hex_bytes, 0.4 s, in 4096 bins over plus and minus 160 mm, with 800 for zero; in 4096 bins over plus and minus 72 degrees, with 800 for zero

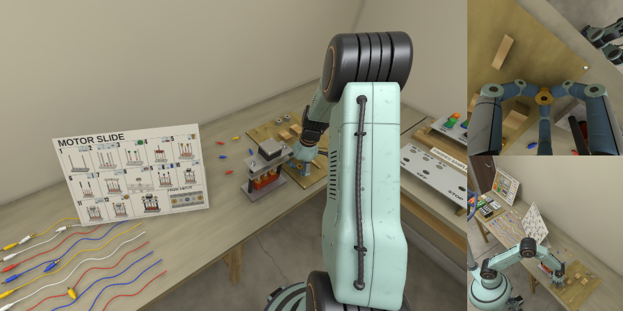R 255 682 543, 0 100 -1, -77 0 -63, 19, tips 0 -20 132, 15 9 132, -15 7 132. Base. Camera 696, 0 74 67, 100 0 0

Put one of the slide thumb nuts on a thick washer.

7FF80E3F6800800800F7F800800800800800800800800800800800800
